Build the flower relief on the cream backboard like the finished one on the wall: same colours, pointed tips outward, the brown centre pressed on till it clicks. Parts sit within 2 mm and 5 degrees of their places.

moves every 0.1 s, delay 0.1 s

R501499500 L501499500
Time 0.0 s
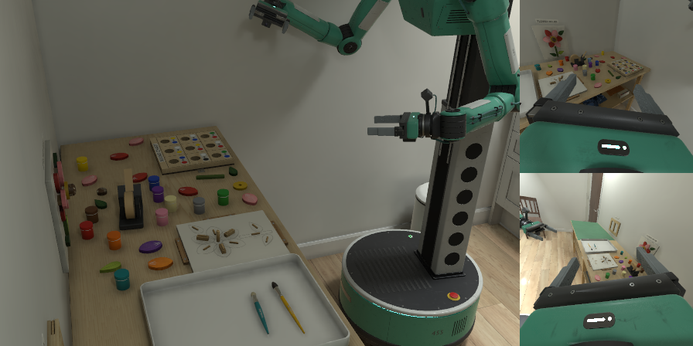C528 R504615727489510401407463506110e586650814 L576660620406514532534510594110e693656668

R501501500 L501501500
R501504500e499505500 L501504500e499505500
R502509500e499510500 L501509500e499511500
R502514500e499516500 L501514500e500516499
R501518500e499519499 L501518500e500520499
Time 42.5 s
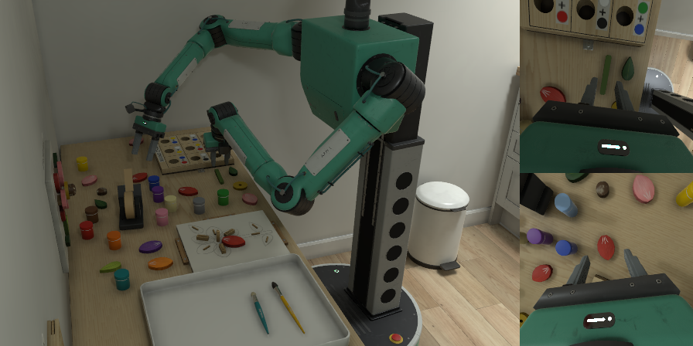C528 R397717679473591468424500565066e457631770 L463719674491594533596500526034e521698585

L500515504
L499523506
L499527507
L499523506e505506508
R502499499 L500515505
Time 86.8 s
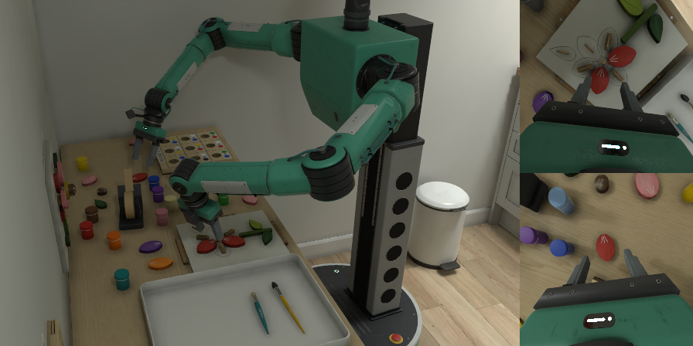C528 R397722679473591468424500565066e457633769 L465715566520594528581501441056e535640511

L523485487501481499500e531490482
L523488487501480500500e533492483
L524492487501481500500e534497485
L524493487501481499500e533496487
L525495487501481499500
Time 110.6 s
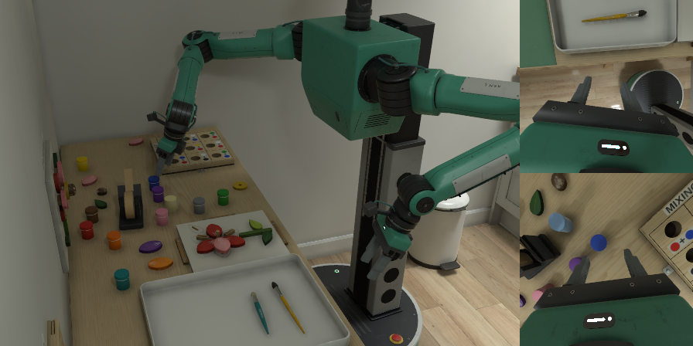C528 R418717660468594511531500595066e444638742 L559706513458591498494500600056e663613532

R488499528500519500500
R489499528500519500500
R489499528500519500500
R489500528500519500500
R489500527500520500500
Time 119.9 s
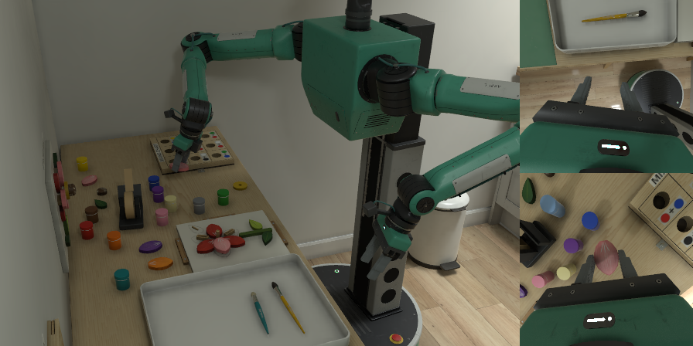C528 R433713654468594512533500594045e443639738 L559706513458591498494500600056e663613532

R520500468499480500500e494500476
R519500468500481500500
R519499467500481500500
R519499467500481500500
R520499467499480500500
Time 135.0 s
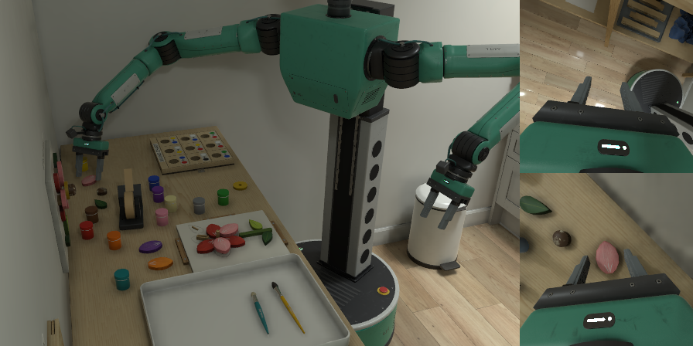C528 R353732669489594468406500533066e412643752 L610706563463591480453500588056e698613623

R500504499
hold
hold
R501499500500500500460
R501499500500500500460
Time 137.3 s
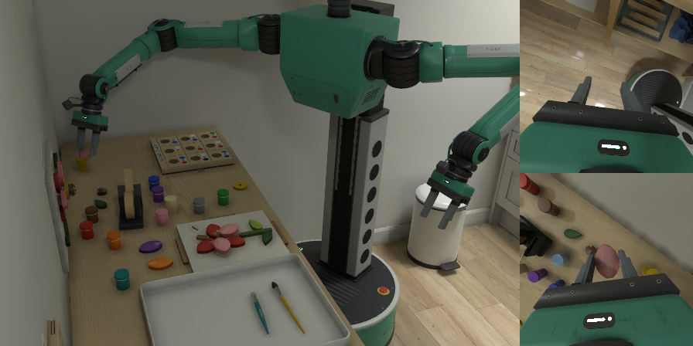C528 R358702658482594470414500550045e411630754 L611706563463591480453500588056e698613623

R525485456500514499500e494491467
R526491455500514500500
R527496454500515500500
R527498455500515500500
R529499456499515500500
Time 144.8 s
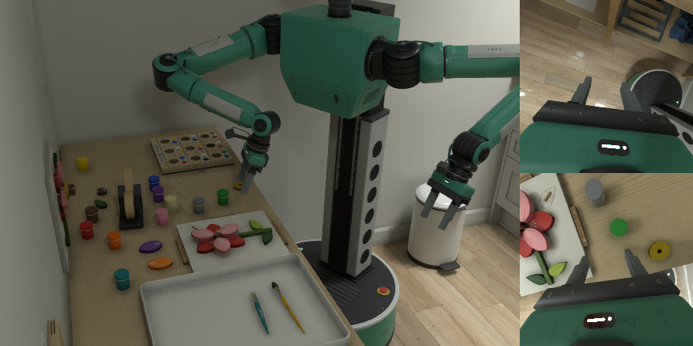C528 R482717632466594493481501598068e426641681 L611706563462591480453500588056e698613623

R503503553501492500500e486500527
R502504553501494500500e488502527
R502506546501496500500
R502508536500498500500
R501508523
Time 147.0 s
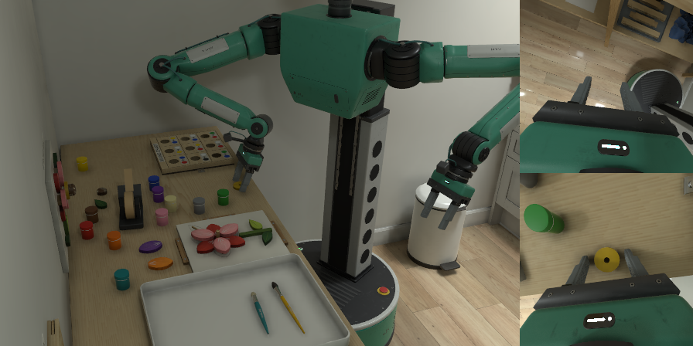C528 R479734661467594489469500595068e418649701 L611706563463591480453500588056e697613623

R500499501500500500460
R500499501500500500460
R500500501500500500460
R500500501500500500460
R500500501500500500490
R500500501500500500490
R500500501500500500490
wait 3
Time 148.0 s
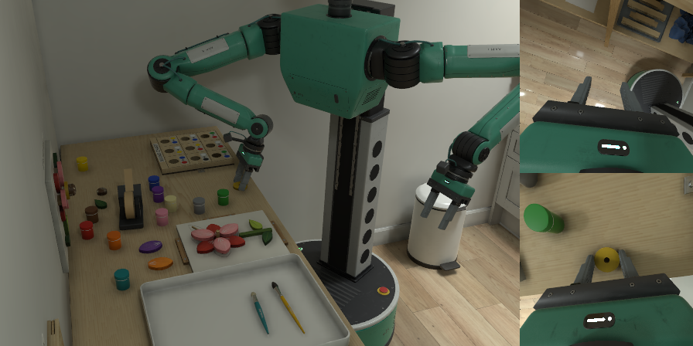C528 R479734661467594489469500595047e418649701 L611706563463591480453500588056e697613623

hold
R500491500
R499481498500499500500e497486498
R497469489500497500500e496475494
R495461477500495500500e497470491
R493464464500493500500e500471487
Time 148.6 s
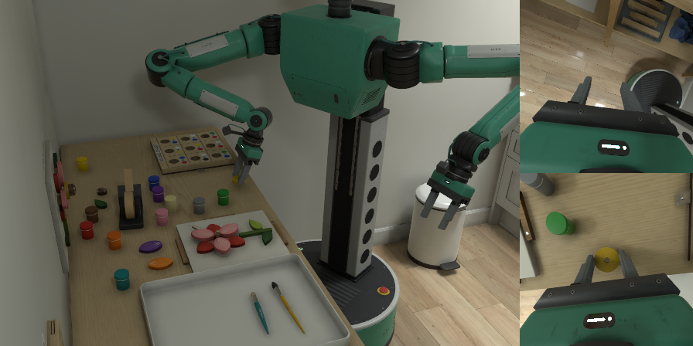C528 R479724657468594488466500594047e417644700 L611706563463591480453500588056e697613623

R492472455500491500500e502473484
R490482449500489500500e505478481
R489488445499488500500e507486481
R490494445499489500500e508492480
R490497445499489500500e510494478
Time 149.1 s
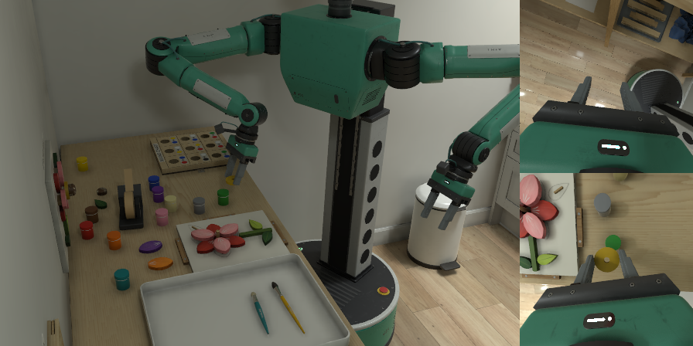C528 R474713631470594483450499586047e419631691 L611706563463591480453500588056e697613623

R490499445499489500500e511494477
R489499445499489500500
R490500445499489500500
R490500445499489500500
R490503446499489500500
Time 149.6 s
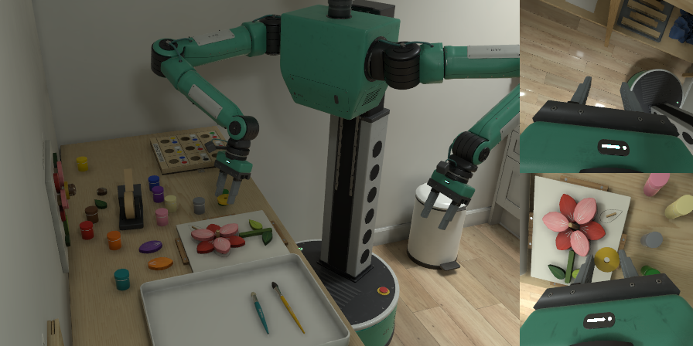C528 R470713600474594478433500575047e425629679 L611706563463591480453500588056e698613624

R490505448499491500500e519506474
R491508458499494500500
R493509469
R496510483
R499507494
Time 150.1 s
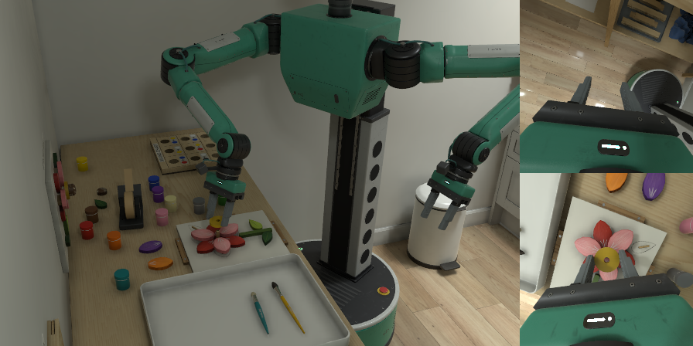C528 R466717577478594475425500567047e434632667 L611706563463591480453500588056e697613623

R499504500
hold
hold
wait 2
R501503501
R501506501501500500500
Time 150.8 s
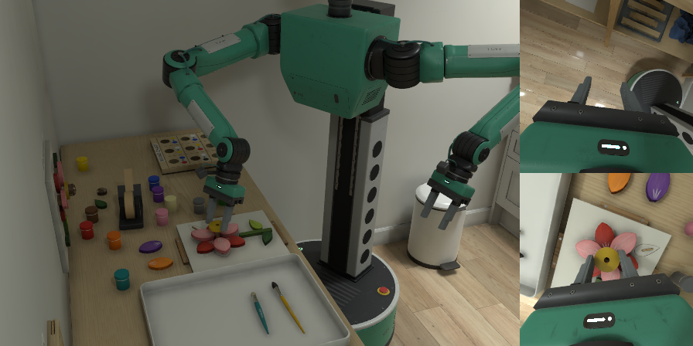C528 R466719576477594474425500567047e436634666 L611706563463591480453500588056e698613623

R501506501
R500503501
R500502501
R500501501
R500502501
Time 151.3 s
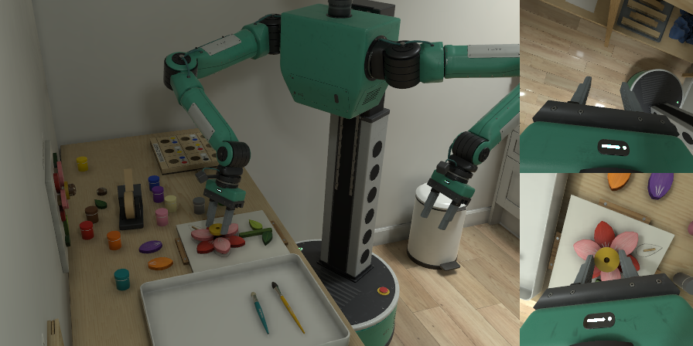C528 R466722576477594475425499567047e437636666 L611706563463591480453500588056e697613623

R500502501
hold
hold
hold
R500502501
R500505501
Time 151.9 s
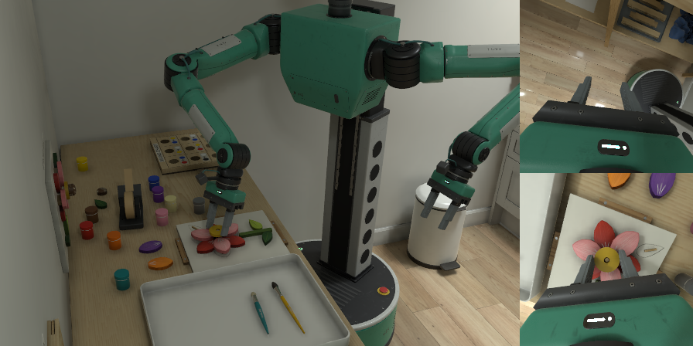C528 R466723576477594475425499567047e437637665 L611706563463591480453500588056e697613623

R500506502
R500505502
hold
hold
R500500501
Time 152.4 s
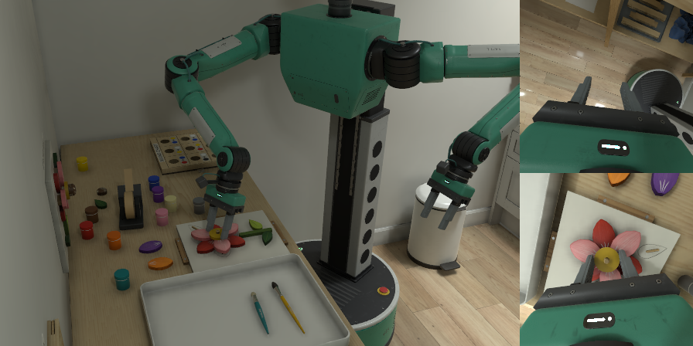C528 R466725576477594475425499567047e437638665 L611706563463591480453500588056e697613623

hold
hold
R500500501500500500511
hold
hold
hold
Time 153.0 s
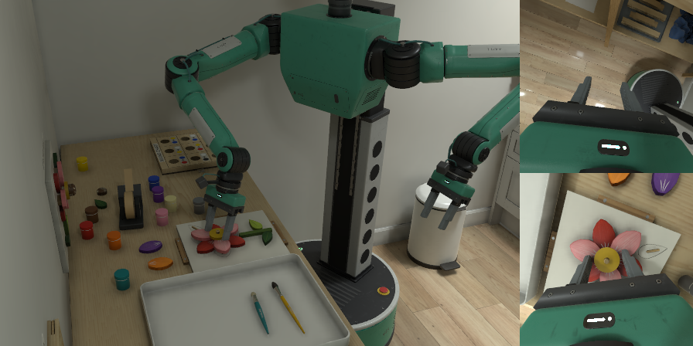C528 R466726576477594475425499566058e437639665 L611706563463591480453500588056e697613623

R500494502
R500486502
R498473503500499500492
R494459505500497500500
R487451509499492500500e485469514
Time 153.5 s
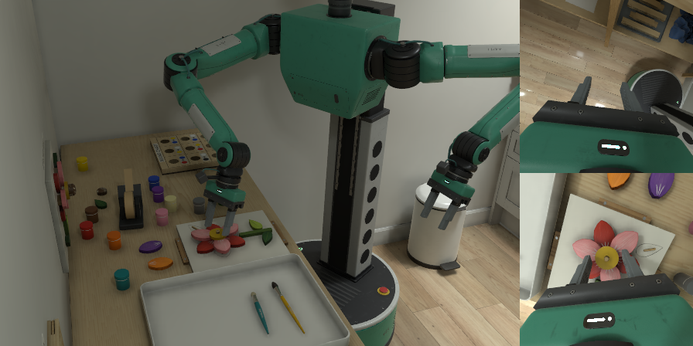C528 R466720576477594475425499566057e436635666 L611706563463591480453500588056e697613623

R479452513500487500500
R472457518500484500500
R466467522500482500500
R461476525500481500500
R458484527500480500500
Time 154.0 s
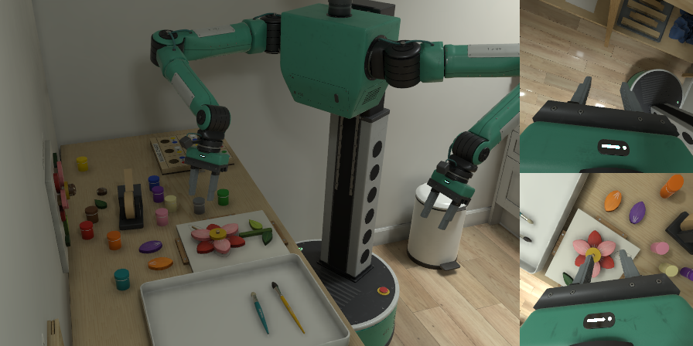C528 R454697583484594470411499547050e424621681 L611706563462591480453500588056e697612623

R456491527500480500500
R455496528500481500500
R455498528499481500500e487504540
R455499529499480501500e490502537
R456499529500480501500 Le500504500
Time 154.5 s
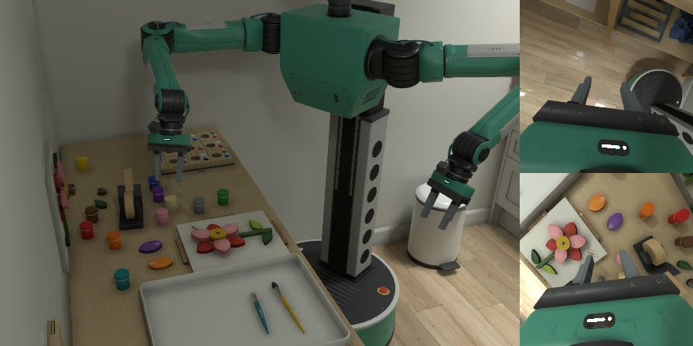C528 R430693596496594466401500512050e414621704 L611706563462591480453500588056e697613623

R456498529500481500500
R455499529500481500500
R455502530500480500500
R455500529500480501500
R456501530500480501500
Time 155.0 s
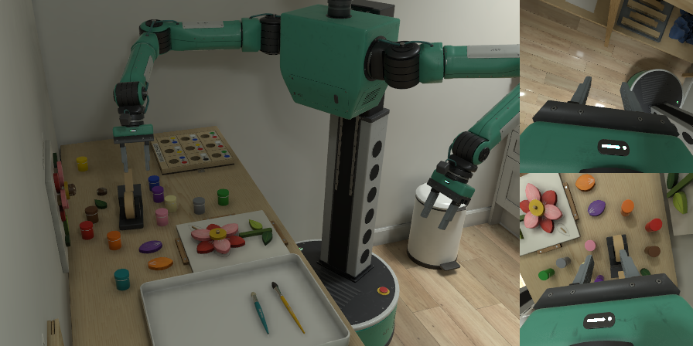C528 R406693611508594467403500477050e410624720 L611706563463591480453500588056e698613624

R457504529500480500500
R457509529500481500500
R459516527500481501500
R461524526500481501500
R468534522500482500500
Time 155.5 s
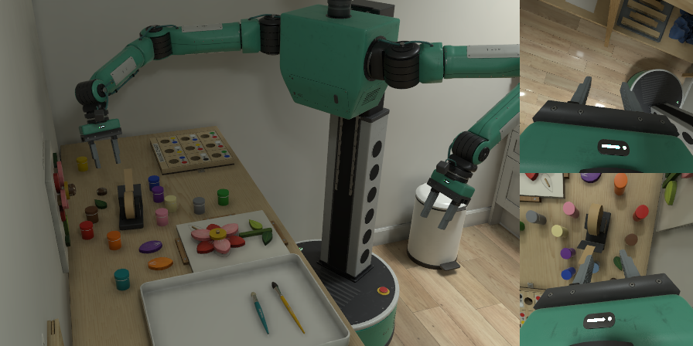C528 R382697625519594471417500444050e410630724 L611706563463591480453500588056e698613624

R475543518500486500500
R483544512500491501500
R491538507500495501500
R497526503
R500515502
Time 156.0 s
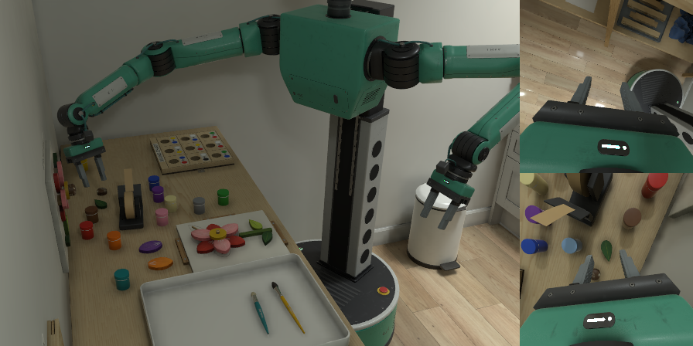C528 R370718633526594476432500427050e412642716 L610706563463591480453500588056e698613624

R501507501
hold
hold
R500499501
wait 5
R501499500
hold
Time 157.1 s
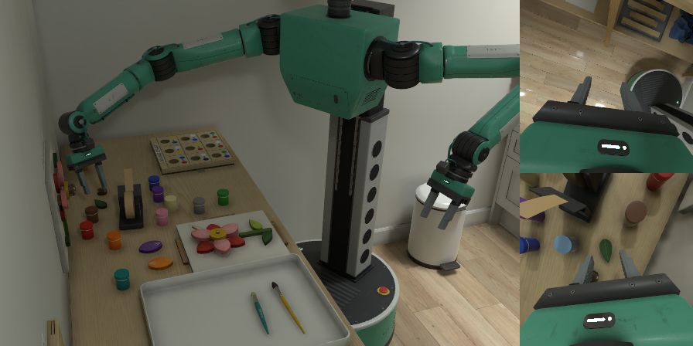C528 R370722633525594476432500427050e413644714 L611706563463591480453500588056e698613624

hold
hold
R502505500
R504512498
R507519496
R509523495
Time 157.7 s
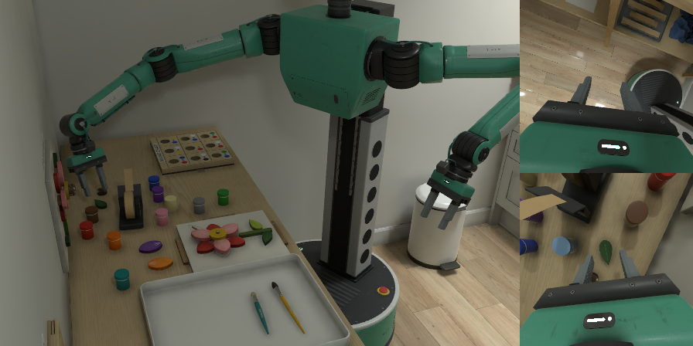C528 R370725632525594476432500427050e413646713 L611706563463591480453500588056e698613624

R507519496
R504513498
R502506499
R502504500
hold
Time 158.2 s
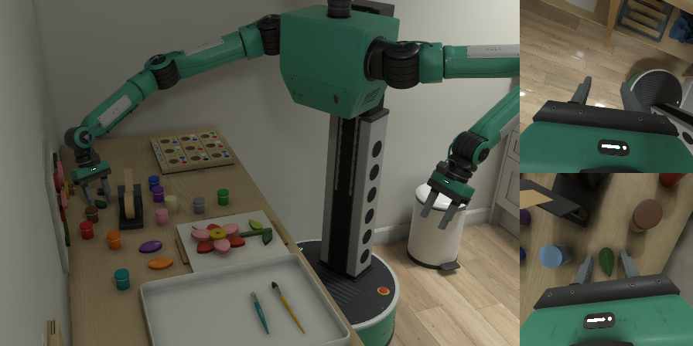C528 R373734630525594477432500427050e415650710 L611706563463591480453500588056e698613624

hold
R500499501500500500460
R500499501500500500460
R501499501500500500460
R501499501500500500490
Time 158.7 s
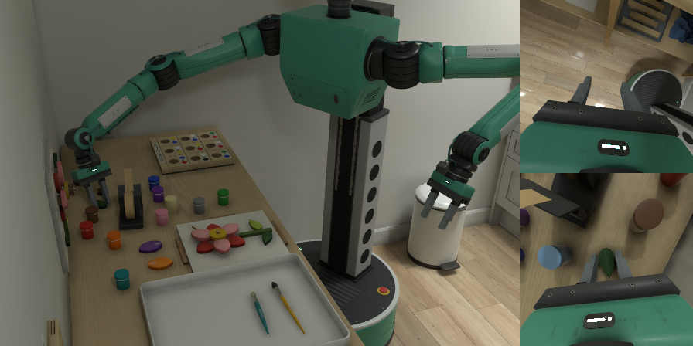C528 R373734630525594477432500427029e415651710 L611706563463591480453500588056e698613624

R500499501500500500490
R500499501500500500490
hold
hold
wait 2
R501491501
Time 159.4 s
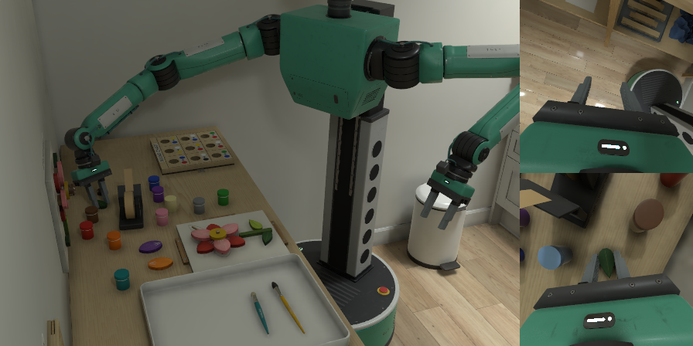C528 R373734630525594477432500427029e415651710 L611706563463591480453500588056e698613624

R501480501
R500464502e493479509
R501452501
R501444501
R504444499
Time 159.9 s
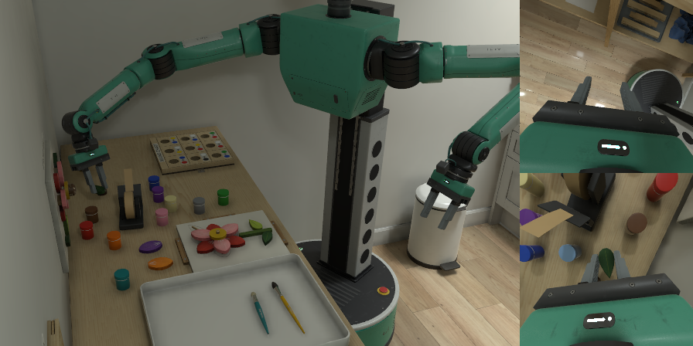C528 R373718630525594477432500427029e412643714 L611706563463591480453500588056e698613624

R514449494
R527459487
R539475480500499500500
R546489477
R550497475e501495494
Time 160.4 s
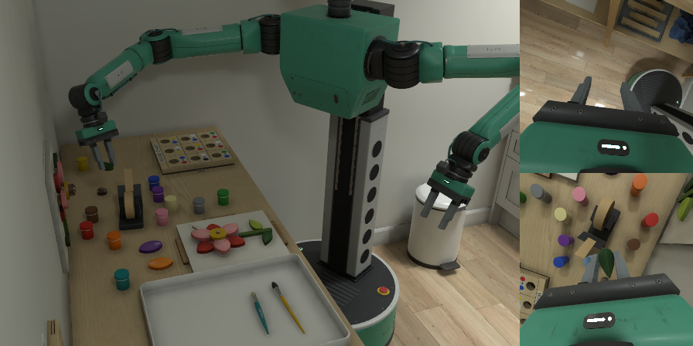C528 R386698623525594477432500427029e410632720 L611706563463591480453500588056e698613624

R550499475e501495489
R550499474
R551500474
R550499474499499500500
R550499475
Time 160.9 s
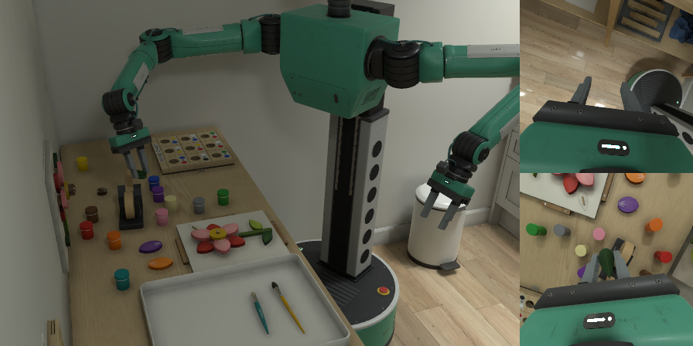C528 R413698610525594477432500426029e411630714 L611706563463591480453500588056e698613624

R550499475
R550499475e507498471
R549500475e508497470 Le499501498
R548504476500499499500e509498470
R542518480e510509471 Le500504500
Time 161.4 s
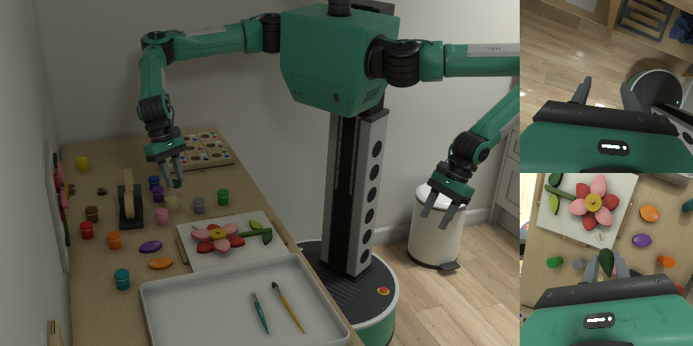C528 R440698597525594477433500426029e414629701 L611706563463591480453500588056e697612623

R532529483
R518545491
R507551498
R501544501
R500533502
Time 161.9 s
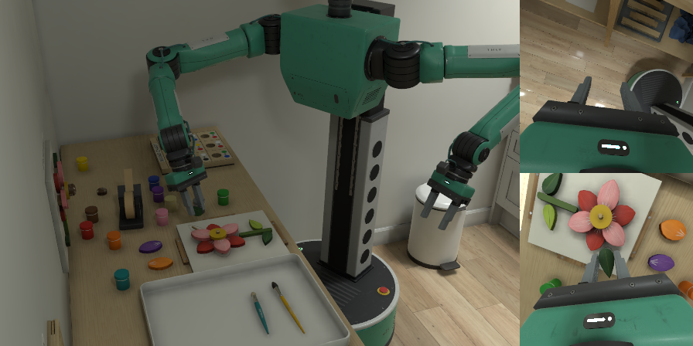C528 R452718591526594478433501425029e420638690 L611706563463591480453500588056e698613624

R500521502
R500511501
R500504501
hold
hold
